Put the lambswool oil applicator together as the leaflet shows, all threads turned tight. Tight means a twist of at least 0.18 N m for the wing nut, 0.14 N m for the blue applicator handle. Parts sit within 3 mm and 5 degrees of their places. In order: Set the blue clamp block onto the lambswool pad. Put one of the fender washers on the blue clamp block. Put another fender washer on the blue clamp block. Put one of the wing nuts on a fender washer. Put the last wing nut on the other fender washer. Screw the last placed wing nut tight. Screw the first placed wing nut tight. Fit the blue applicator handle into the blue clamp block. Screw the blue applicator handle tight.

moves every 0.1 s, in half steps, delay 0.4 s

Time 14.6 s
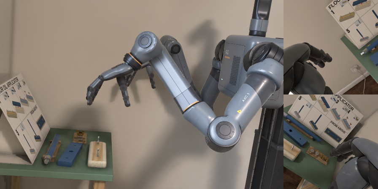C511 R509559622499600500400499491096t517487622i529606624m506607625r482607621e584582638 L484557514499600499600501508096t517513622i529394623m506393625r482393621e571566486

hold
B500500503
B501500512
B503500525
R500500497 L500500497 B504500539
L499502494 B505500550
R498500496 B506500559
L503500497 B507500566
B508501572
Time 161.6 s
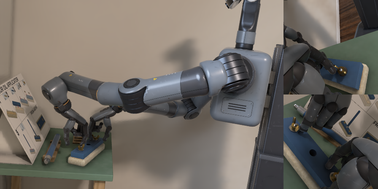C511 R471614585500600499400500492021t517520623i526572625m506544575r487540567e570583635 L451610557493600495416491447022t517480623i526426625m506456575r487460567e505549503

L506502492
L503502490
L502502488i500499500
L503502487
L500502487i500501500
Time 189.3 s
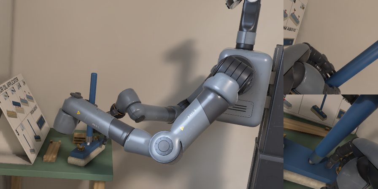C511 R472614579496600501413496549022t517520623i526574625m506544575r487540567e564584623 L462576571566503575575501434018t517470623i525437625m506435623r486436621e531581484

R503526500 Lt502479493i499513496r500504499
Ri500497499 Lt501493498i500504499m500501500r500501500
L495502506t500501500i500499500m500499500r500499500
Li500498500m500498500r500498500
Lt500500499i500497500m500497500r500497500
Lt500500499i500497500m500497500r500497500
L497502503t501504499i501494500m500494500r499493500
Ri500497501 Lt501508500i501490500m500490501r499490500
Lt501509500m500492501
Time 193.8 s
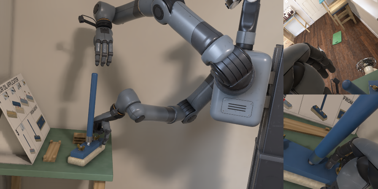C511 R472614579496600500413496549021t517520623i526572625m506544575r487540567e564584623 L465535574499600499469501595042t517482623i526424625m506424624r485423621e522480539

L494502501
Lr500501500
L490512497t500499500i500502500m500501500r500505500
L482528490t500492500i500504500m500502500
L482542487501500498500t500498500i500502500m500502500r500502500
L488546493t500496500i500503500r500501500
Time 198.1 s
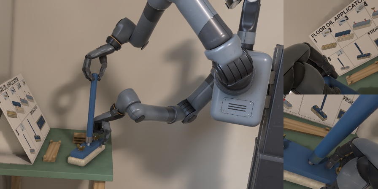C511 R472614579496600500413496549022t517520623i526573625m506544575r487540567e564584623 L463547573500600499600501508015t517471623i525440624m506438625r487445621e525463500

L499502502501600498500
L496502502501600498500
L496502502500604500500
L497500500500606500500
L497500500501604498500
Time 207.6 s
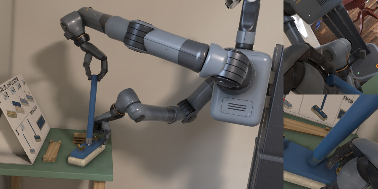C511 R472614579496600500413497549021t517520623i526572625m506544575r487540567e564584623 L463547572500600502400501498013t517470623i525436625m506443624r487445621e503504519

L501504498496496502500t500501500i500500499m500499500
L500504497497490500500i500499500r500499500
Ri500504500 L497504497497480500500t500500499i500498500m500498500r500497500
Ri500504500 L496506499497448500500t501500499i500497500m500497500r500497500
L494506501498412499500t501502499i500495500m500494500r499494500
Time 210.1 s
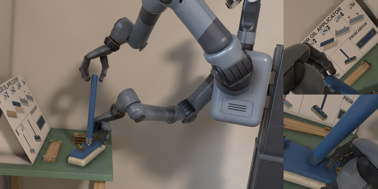C511 R472614578496600500413497549022t517520623i526573625m506544575r487540567e564584623 L463547572501600503599499516032t517478623i526429625m506429625r485429621e522466496

L497504503497390500500e496540596
L497504503498390499500
L497504503498390499500e485560574
Ri500501500 L497504503498394499500
L497504503498432499500
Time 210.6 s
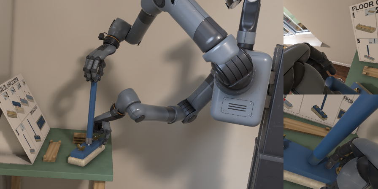C511 R472614578496600500413497549022t517520623i526573625m506544575r487540567e564584623 L463547571498600502537499593032t517478623i526429625m506429625r485429621e520471522

L497504500500474497500
Ri500502501
hold
Lt500498500i500503500m500503500r500503500
Lt500495500i499505500m500505500r500505500
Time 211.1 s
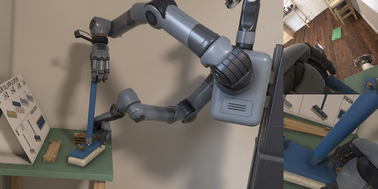C511 R472614579496600500413497549021t517520623i526572624m506544575r487540567e564584623 L463547572498600500467499594032t517478623i526429625m506429625r485429621e517483534

Li499505500m500505500r500505500
Lt500496500i499506500m500505500r500505500
Lt500496500i499506500m500505500r500505500
Ri500501501 Lt500502500i499506500m500506500r500506500
Ri500501502 Lt500502500i500501500m500506500r500506500
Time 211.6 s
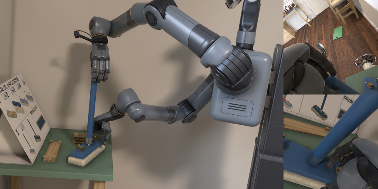C511 R472614579496600500413497549022t517520623i526573625m506544575r487540567e564584623 L464547572498600500467499595024t517474623i525433625m506433625r486433621e517483534

L494504501500502500500m500506500r501506500
L494504501500504500500m500506500r501506500
L494502501500508500500t500496499i500504499m500501499
L494502501500516500500t501491498i499507498m500502498
L494504501500546500500t501489498i499508498
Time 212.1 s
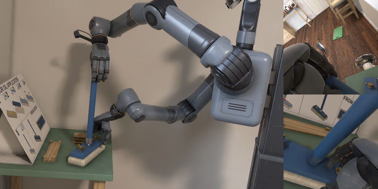C511 R472614578496600500413497549022t517520623i526573626m506544575r487540567e564584623 L464547571498600500468499595019t517475624i525437625m506441625r486441621e517483534

Ri500502500 L493502499501582498500t501488497m500503498r500501500
L493502499501602498500t501487497i499509497
L493502499501606498500t501485496i499510497m500504498
Ri500501500 L493502499501604498500t501483495i499511496m500505498
L493502499501604498500t502481495i499512496
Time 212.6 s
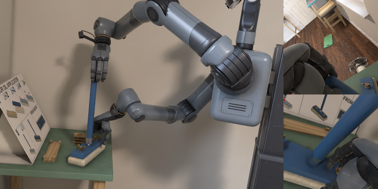C511 R472614579496600500413497549021t517520623i526572626m506544575r487540567e564584623 L464547571498600501502499600016t517473623i525438625m506442624r487446621e519477529

L494502501501604498500
L494502501501604498500
L494502501501604498500
L496502502501606498500
L496502502501606498500
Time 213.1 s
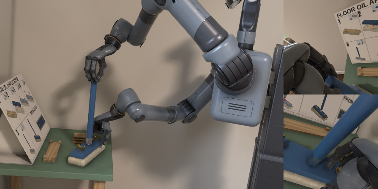C511 R472614579496600500413497549022t517520623i526573625m506544575r487540567e564584623 L463547571500600501585499553015t517472623i525438625m506442625r487446621e520467507

L495502503503604497500
L496502505503604497500
L496502505503604497500
L495502503501602498500
Ri500502501 L495502503501604498500
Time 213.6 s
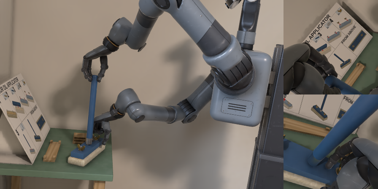C511 R472614579496600500413497549021t517520623i526572625m506544575r487540567e564584623 L463547571501600499591499460015t517471623i525438625m506442625r487446621e519473482

L496502505501606498500
L499500504501608498500
L499500504501608498500
L499500504501606498500
L499500504500608500500
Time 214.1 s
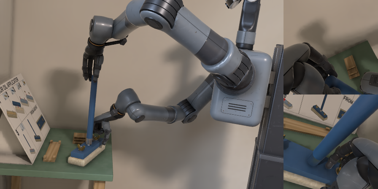C511 R472614579496600500413497549022t517520623i526573625m506544575r487540567e564584623 L462548572500600499519499402015t516471623i525438625m506442625r487446621e512488475

L500498503500606500500
L499498502500608500500
Ri500503501 L499500502499608502500
L499500502497608500500
L515480528508608499500
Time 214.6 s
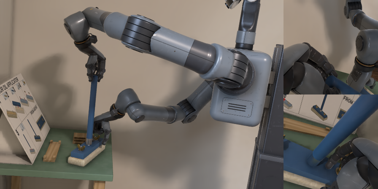C511 R472614579496600500413497549021t517520623i526572625m506544575r487540567e564584623 L463548572499600501429499430015t517472623i525438625m506442625r487446621e501504493

L502496507497570500500
L491504490491524505500
Lt502488496i499511497m500504499r500503500
Ri500503501
L484508482494498501500e510484513
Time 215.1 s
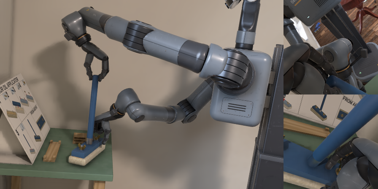C511 R472614578496600500413497549021t517520623i526571625m506544575r487540567e564584623 L465547575501600505401500511003t516464622i524442624m506446623r487446621e504501522

R500526500 L480516478492496501500t505495499i500506498m500497501r500497500e520474532
L472522471489494501500t504506501i500496499m500492501r499489500e524484549
R499528502 L469520472490488502500t503514503i501489500m500481503r499485500e514496533
L472512477493478502500t503516503i501489500m500484502r499484500e500498497
L482506485496450502500t505512501i501494499m500491500e482488446
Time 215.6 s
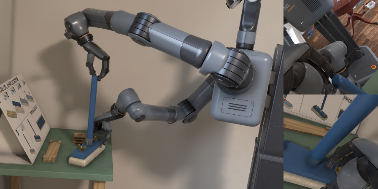C511 R473614578496600499413497548021t517520623i526572625m506544575r487540567e564584623 L465547574500600502401500512000t513461621i525442625m506449622r487448621e507497526

L491504492496418502500t502505500i500496499m500496499e475478399
R503526500i500506502 L494502498497400500500t501501500i500499500m500498499e478478370
L491502498497392500500i500501500e486488358
L491500498497394500500m500501500e498498358
Ri500506501 L493500496498394499500t500499500i500502500e509506364
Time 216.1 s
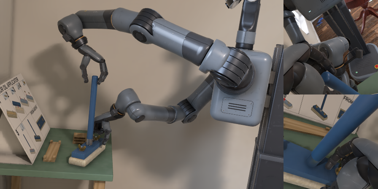C511 R472614579496600500413497549021t517520623i526571625m506544575r487540567e564584623 L462550570500600498403500476034t517479623i526428624m506429625r485429621e506494519

L491500498500394500500e522498380
Ri500507501 L491502498499394502500i500503500e537468409
L493502499499398502500e546444439
L496504499500402500500e551428467
L494504498500410500500i500500501
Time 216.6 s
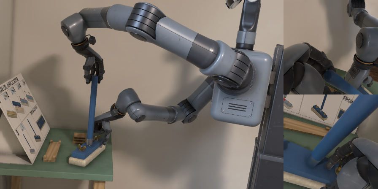C511 R472614578496600500413497549021t517520623i526572625m506544575r487540567e564584623 L461549570502600499466499406033t517478623i526428625m506429624r485429621e506493485

L494504498499418502500i500499500e553412524
L494506498499422502500
L494504498499424502500e566400583
Ri501507500 L493504496499424502500
L491502495499422502500e565432603
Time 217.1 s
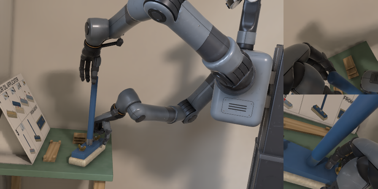C511 R473614578496600500413497549021t517520623i526572625m506544575r487540567e565584623 L461549570503600501549499413032t517477623i526430625m506429624r485429621e519475479

L492502494497414500500e535470568
Ri501507501 L491502495496406502500e496502530
L491502498497398503500e465526517
L491502498497396503500e456536528
Ri500506502 L492502501499394502500e469530560
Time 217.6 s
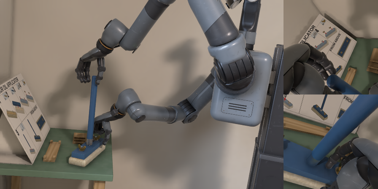C511 R473614578497600500413497549022t517520623i526573624m506544575r487540567e565584623 L461549570502600503594499467032t517478623i526429625m506429624r485429621e533456501

L493502502497394500500
L495502503497394500500t502497500
L494504501497394500500
L493504499497394500500e485550584
Ri500505501 L493504499496394499500t502496500
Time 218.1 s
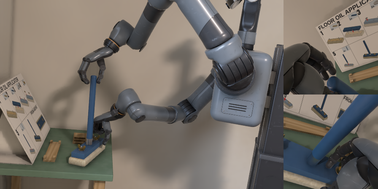C511 R473614578496600500413497549022t517520623i526574625m506544575r487540567e565584623 L461549569499600503582499558034t516479624i526429625m506429624r485429621e525463512

L493504502496394499500t502495500
L494504501498398499500
L496502499498430499500t500499499
L494502498498470499500t499501500
Lt499502500
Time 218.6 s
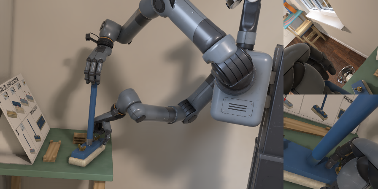C511 R473614578496600500413497549021t517520623i526573625m506544575r487540567e565584623 L461549570497600501498499600032t517477624i526429625m506429624r485429621e520477532

hold
hold
Ri500506502
hold
L492504501
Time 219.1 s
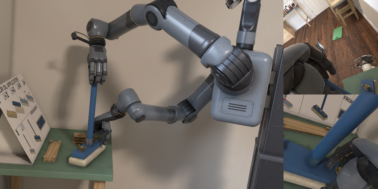C511 R473614578496600500413497549021t517520623i526572625m506544575r487540567e565584623 L461549569497600500467499594031t517477624i526429625m506429624r485429621e517484535

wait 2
Ri501507501
hold
L497502503
L505502512501500496500
L507500516
Ri501508500 L502502510501500496500e505500509
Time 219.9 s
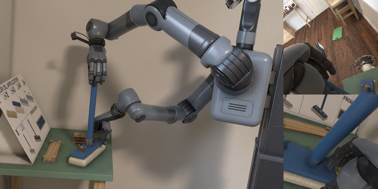C511 R473614578496600500413497549021t517520623i526572626m506544575r487540567e565584623 L461549569497600500467500594032t517477624i526429624m506429624r485429621e517484535

hold
L494504501
hold
Lt500495500i500504500m500504500r500505500
Lr501506500
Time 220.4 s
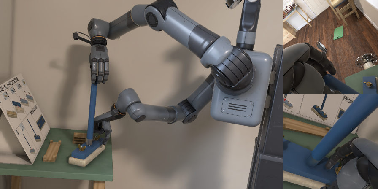C511 R473614578496600500413497549021t517520623i526573625m506544575r487540567e565584623 L463549572500600500467500594032t517477624i526429624m506429624r485429621e518484537

Lt500495500i500504500m500504500r501506500
L494504501500502500500t500496500i500504500m500504500r501506500
Lt500496500i500504500m500504500r501506500
L494502501t500496500i500505500m500504500r501506500
Lt500501500i500499500m500505500r501506500
Ri500507502 L494504501498502499500t501492497i500505498m500502499r500501500
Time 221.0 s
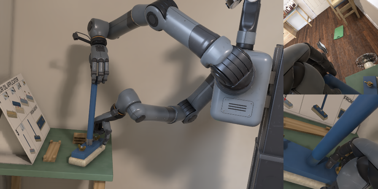C511 R473614578497600500413497549022t517520623i526573624m506544575r487540567e565584623 L463549572500600500467500594022t517472624i525433625m506433624r486435621e518484537

L493504502498504499500t502480494i499511497m500504498
L493504502500508500500t502475491i499513496m500505497
L494502501501526498500t502480494i499511497m500505498
L493502499501560498500t502480493i499513496m500506498
L491502498500586500500t503479493
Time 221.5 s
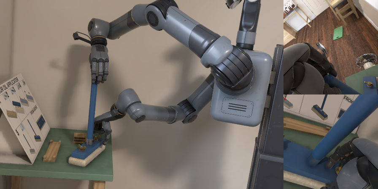C511 R473614578496600500413497549022t517520623i526573625m506544575r487540567e565584623 L463549571500600500469500595017t517470623i525436624m506437625r486442621e518484537

L493502496500596500500t503477492i499514496m500507498
L491502498501598498500t504474490i499515495m500508497
L491502498501598498500t505471488i499516494
L491502498501598498500
L491502498501598498500
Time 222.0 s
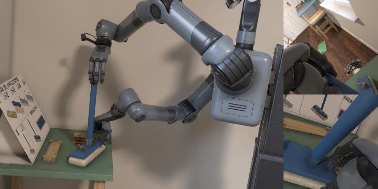C511 R473614578496600500413497548022t517520623i526573625m506544575r487540567e565584623 L463549572500600500517500599015t516468623i525436625m506436624r486441621e521473529

L491502498501600498500
L490502499503598500500
Ri500506501 L490502499503598497500
L492502501503598497500
L492502501501598498500
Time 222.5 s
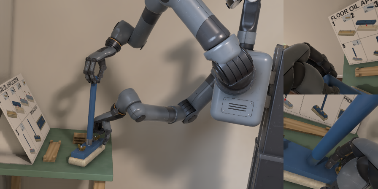C511 R473614578496600500413497548022t517520623i526573625m506544575r487540567e565584623 L463549572500600499589500546015t515468623i525437624m506436625r486441621e523464507

L492502504501598498500
L492502504501600498500
L491502505504598498500
Ri500504500 L492500506504582498500
Ri500503500 L492500506501546498500
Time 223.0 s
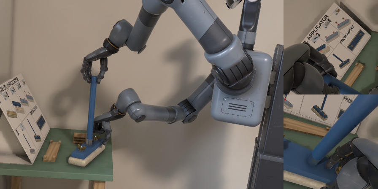C511 R473614578496600500413497549022t517520623i526573625m506544575r487540567e565584623 L463549572500600498591500459015t515468623i525437624m506436625r486441621e521470484

L494500508501514498500
Ri500502501
Ri500501501
hold
Ri500500501 L495500506500508497500
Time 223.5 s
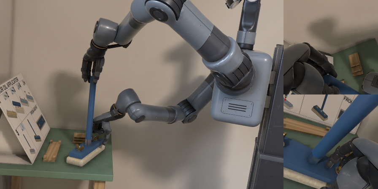C511 R472614578496600500413497549023t517520623i526575625m506544575r487540567e564584623 L463549571498600499546500411015t515468623i525437624m506436624r486441621e517479476

L496500507500526497500
Ri500499500 L495500509501540498500
L494502508501546498500
L495502506501546498500
Ri500498501 L496502507500546497500e478532513
